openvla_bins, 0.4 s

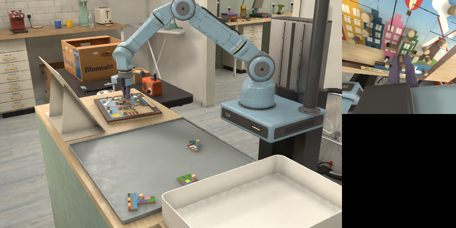R -200 -84 1626, 3 93 36, -79 -20 58, 11. Base. Camera 1417, -2 -93 -36

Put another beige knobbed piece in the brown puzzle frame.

128 134 131 128 128 128 0 128 128 128
